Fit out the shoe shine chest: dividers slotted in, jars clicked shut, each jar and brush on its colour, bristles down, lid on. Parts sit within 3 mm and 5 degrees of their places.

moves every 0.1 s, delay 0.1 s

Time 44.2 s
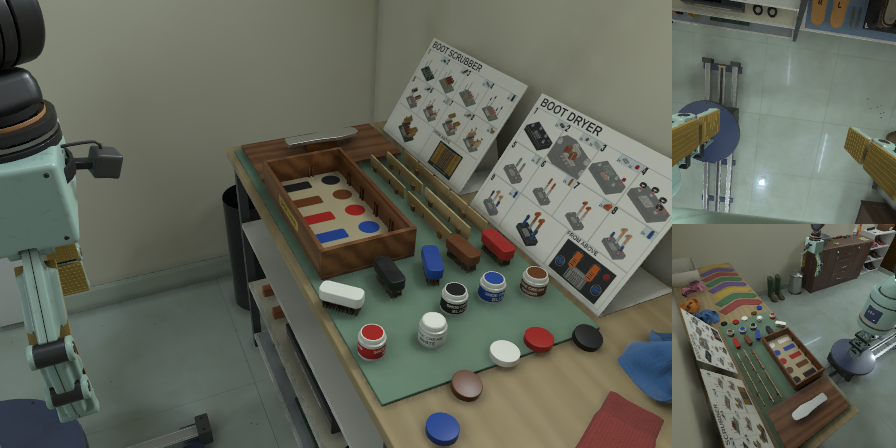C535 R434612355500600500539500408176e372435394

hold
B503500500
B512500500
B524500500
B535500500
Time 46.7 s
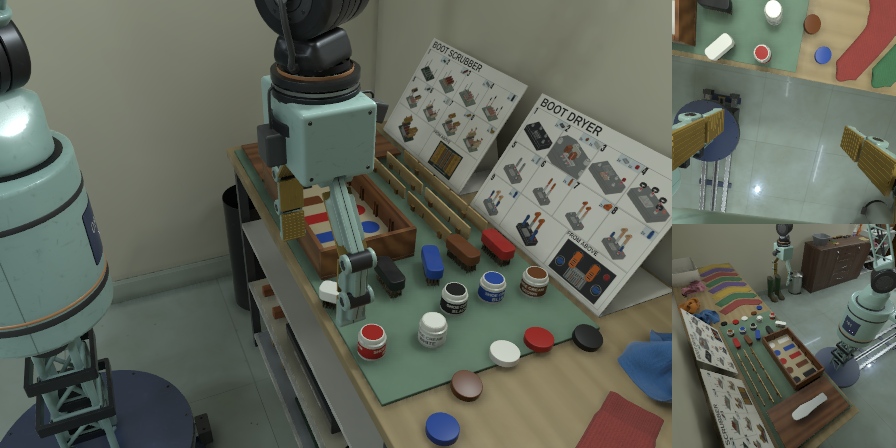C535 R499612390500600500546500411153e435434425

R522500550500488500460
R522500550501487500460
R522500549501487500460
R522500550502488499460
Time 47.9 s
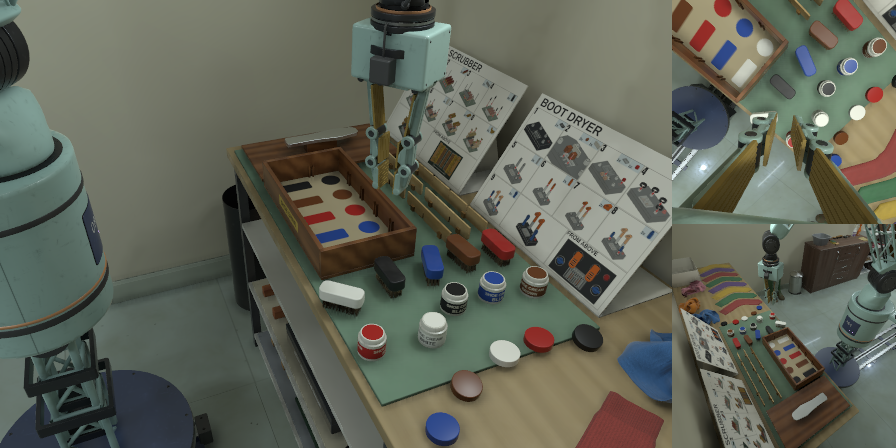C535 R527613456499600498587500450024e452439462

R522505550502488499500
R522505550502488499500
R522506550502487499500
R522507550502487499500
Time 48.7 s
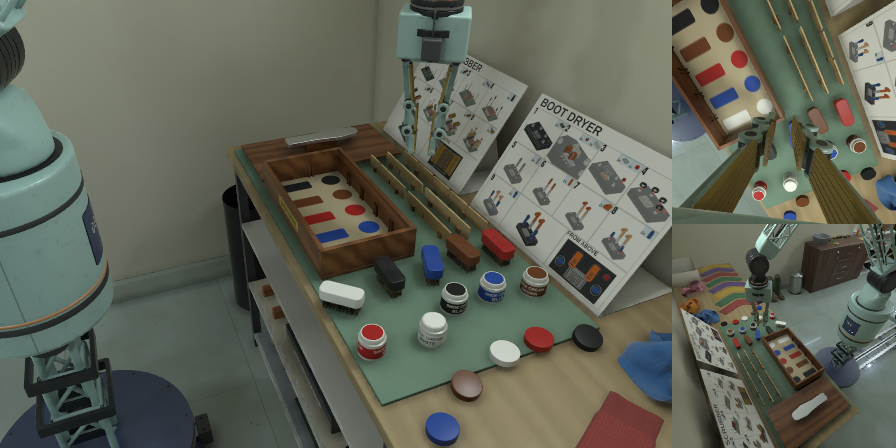C535 R546619500499600498599501485024e465450487

R521513548502487499500
R521515548502487499500
R521517548502488499500
R522519547502488499500
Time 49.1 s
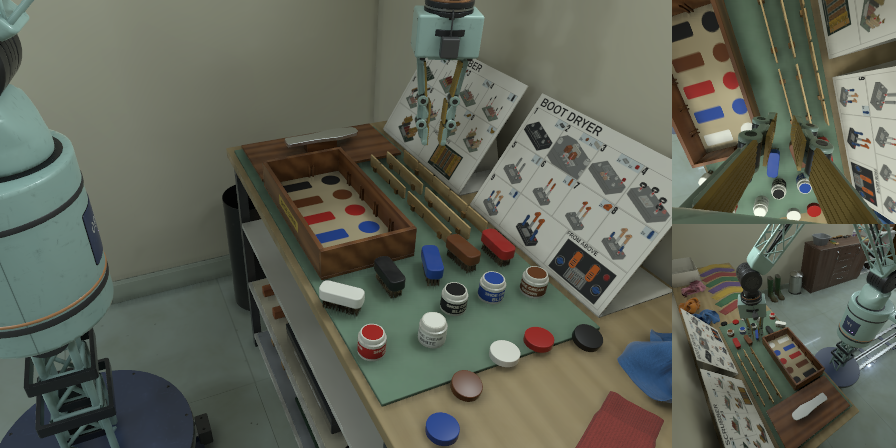C535 R555626521499600499600501504024e472460499

R521523545502488498500
R520528543502488498500
R518533539502487498500
R516538534501487499500
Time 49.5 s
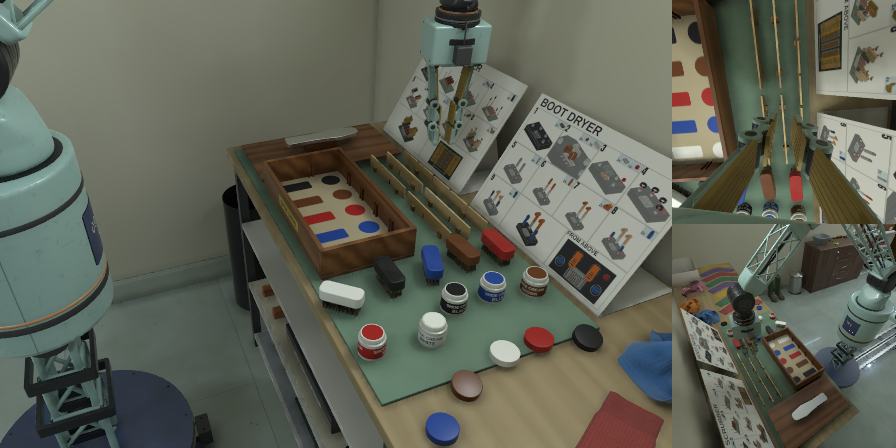C535 R563637540499600499597502523024e480474511

R512543526501488498500
R509545518502489498500
R505538508502493498500
R503527502502496498500
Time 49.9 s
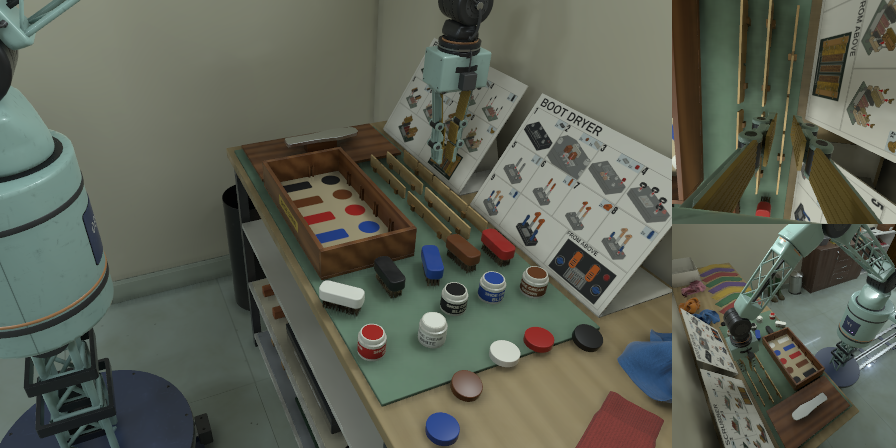C535 R566655548498600499593502538024e488489519

R501513499
R500504498
hold
hold
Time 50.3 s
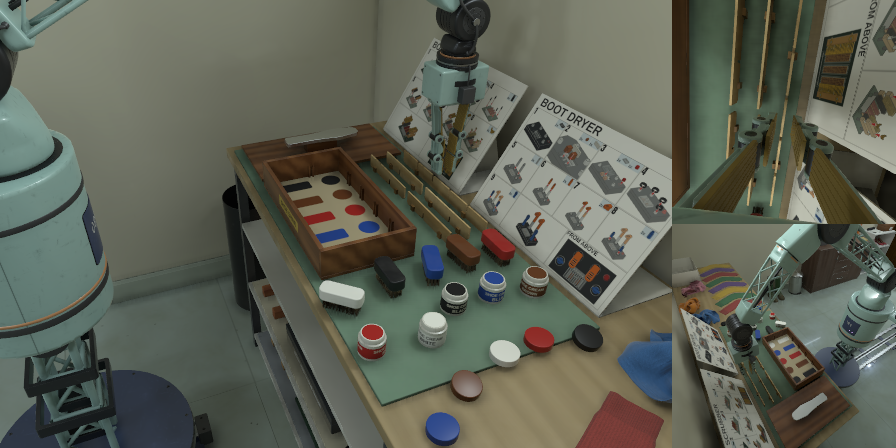C535 R567659548500600500592500539024e489490518

R500507499
R500514499
R501523499
R501526500
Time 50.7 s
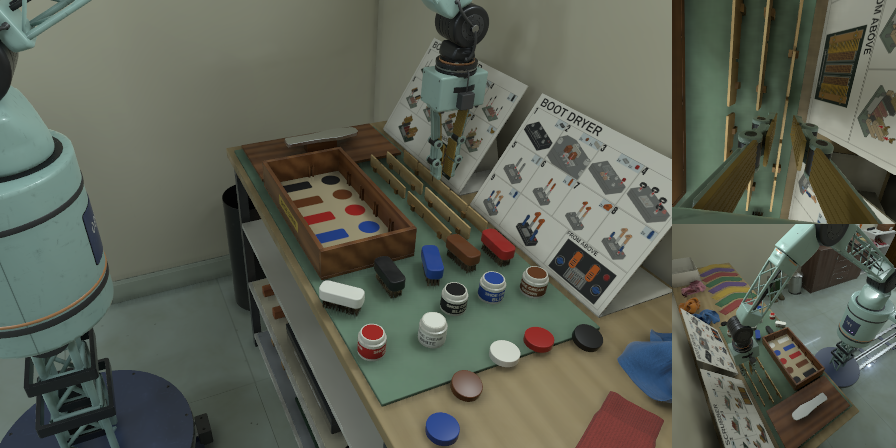C535 R567664548500600500592500539024e491494519

R500523500
R499516500
R500507500
hold
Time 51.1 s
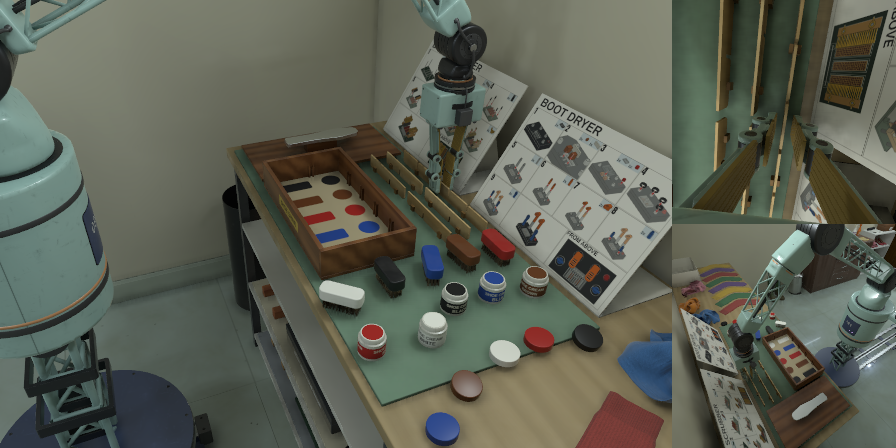C535 R567672548500600500592500539024e493499520

hold
hold
hold
R500500500500500500476
hold
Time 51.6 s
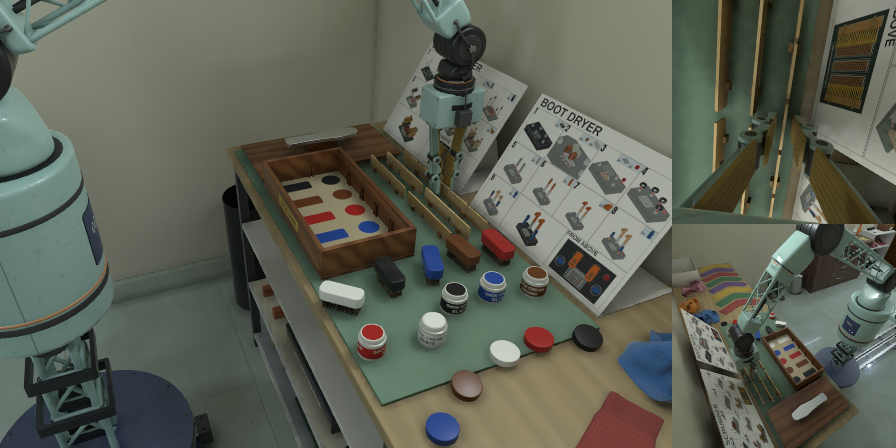C535 R567672548500600500592500539024e493499520

hold
hold
hold
hold
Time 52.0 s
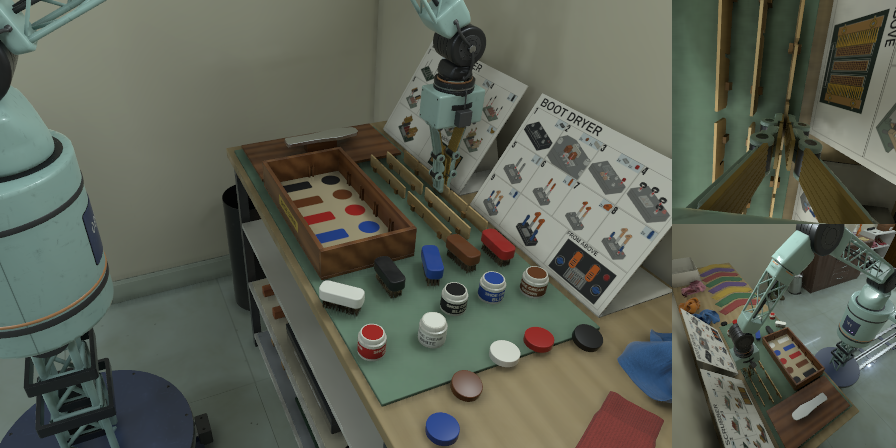C535 R567672548500600500592500539003e493499520

hold
hold
R499490500500501500500
R496479498
R485469494500501500500
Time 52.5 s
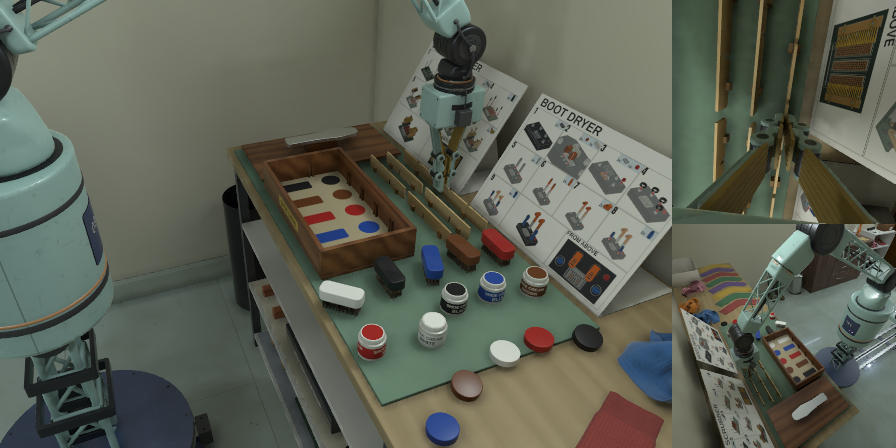C535 R566669548500600500592499539003e491495519

R473467489500503501500
R463471485500503501500
R457479482499503502500
R453486480499503502500
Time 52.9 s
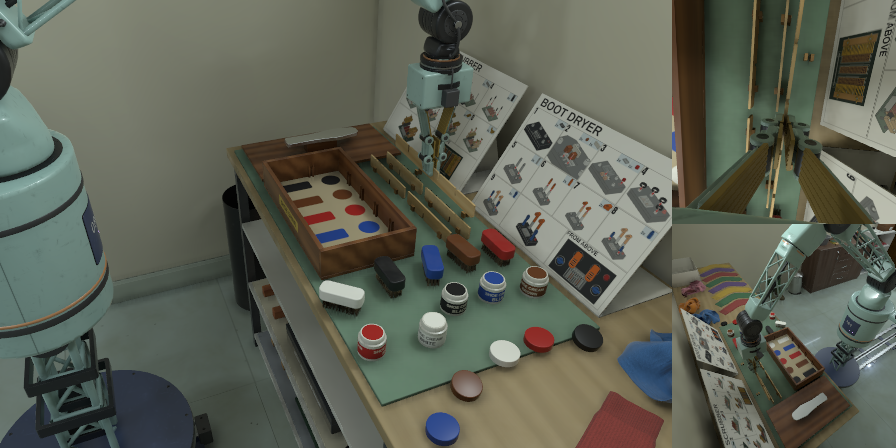C535 R554656543502600501594498535003e482478515

R452489480499503502500
R452492480499503503500
R452494480499503503500
R452496479499503503500
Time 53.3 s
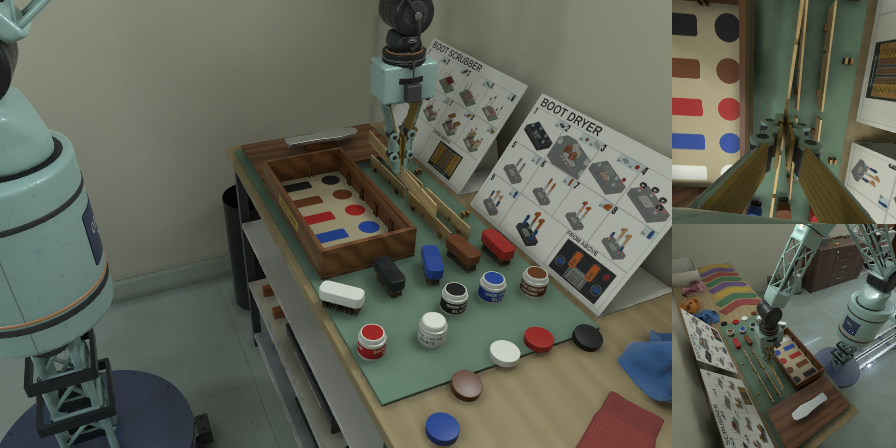C535 R533652534502600501595498531003e473465511

R452497480499503503500
R454498481499503503500
R457499482499503502500
R466499485
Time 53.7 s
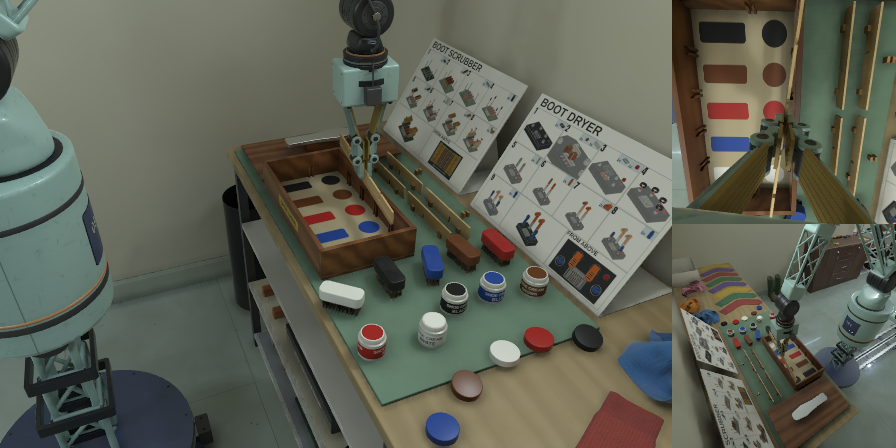C535 R513650525502600501596498526003e466457508

R476500490499501502500
R487501495
R496501498
hold
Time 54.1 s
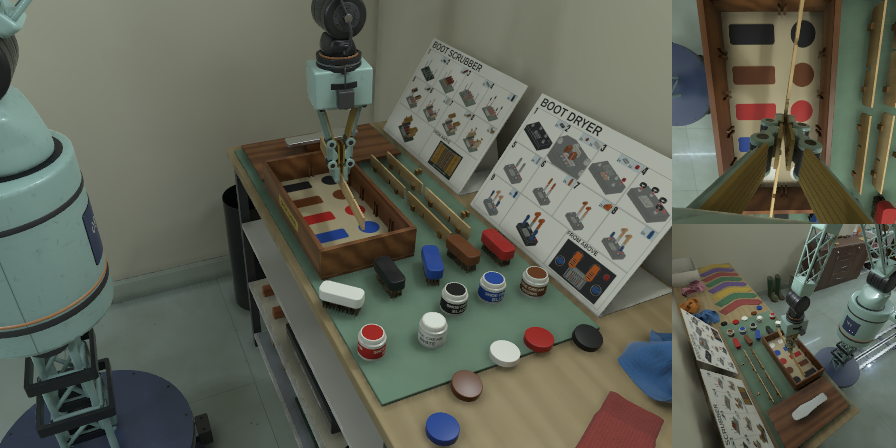C535 R503650522501600500597499525003e464455507

hold
R501501500
R501504500
R501510500
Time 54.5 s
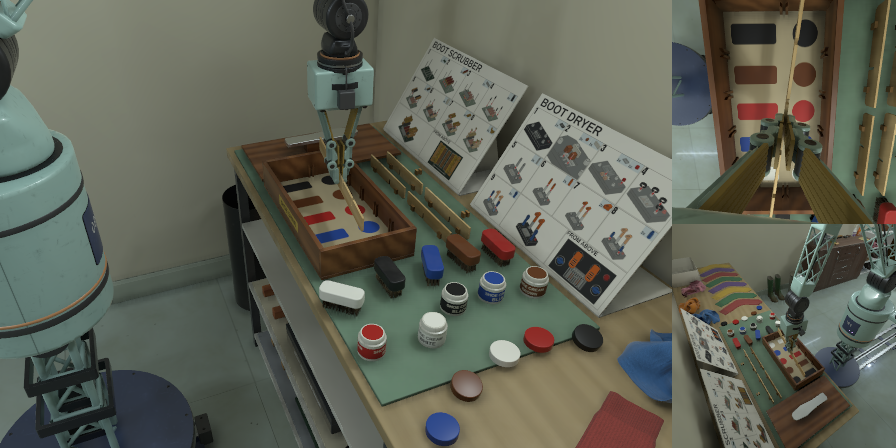C535 R504651521500600500597500525003e465456507

R501514500
R500513500500496500500
R500511500500492500500
R500510500501491499500
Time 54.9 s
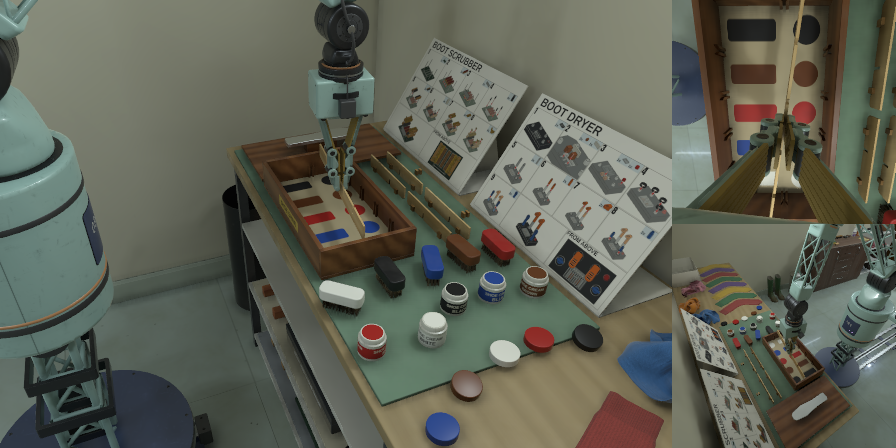C535 R504656521500600500596501529003e469460509

R500511500501491499500
R500512500500494500500
R500514500
R500516500
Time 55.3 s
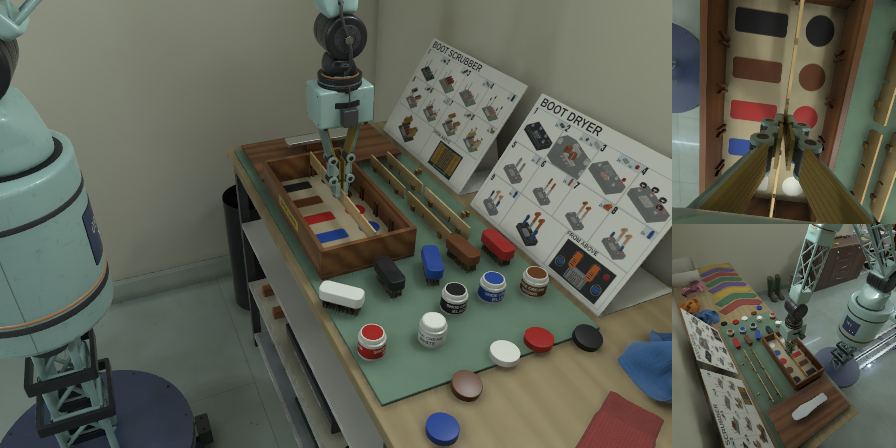C535 R504662521500600500592500539003e473465510

R500516500
R500515500
R500512500
R500507500
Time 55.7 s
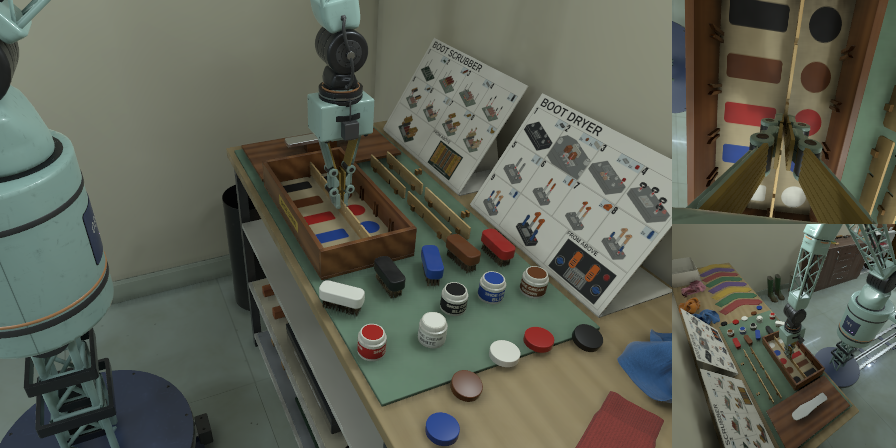C535 R504668521500600500592500539003e477470511

hold
hold
R500500500
hold
